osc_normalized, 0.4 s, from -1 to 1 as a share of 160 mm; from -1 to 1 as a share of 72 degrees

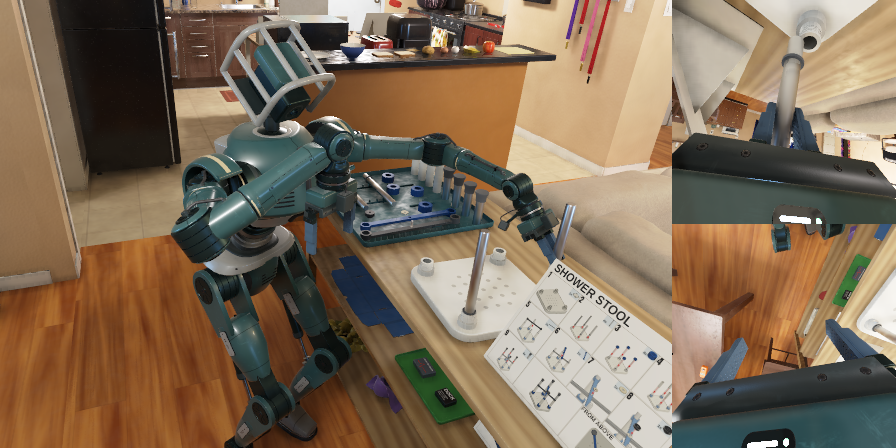R 377 -178 357, 0 0 -100, 0 100 0, 110. L 709 344 204, 69 -10 -72, 14 99 0, 24. Base. Camera 972 -924 909, -54 69 -48, 78 63 4

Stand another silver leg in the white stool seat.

[0.000, 0.000, 0.000, 0.000, 0.000, 0.000, -1.00, 0.056, 0.135, -0.039, -0.007, -0.001, 0.000, 0.99, 0.000, 0.000, 0.000]
